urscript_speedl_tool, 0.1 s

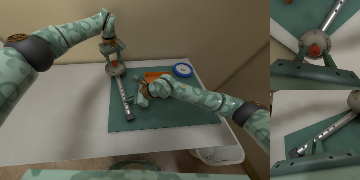R -39 455 254, -72 68 9, 11 -1 99, 7. L -121 395 474, 0 100 -1, -81 -1 -59, 53. Base. Camera 510, 0 82 57, 100 0 0

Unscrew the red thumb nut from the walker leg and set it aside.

speedl(in_tool([0.000, 0.000, 0.000, 0.00, 0.00, 0.00]), a=5) # right
rq_move(235) # right
speedl(in_tool([0.000, 0.000, 0.000, 0.00, 0.00, 0.00]), a=5) # left
rq_move(132) # left
set_base([0.000, 0.000, 0.00])
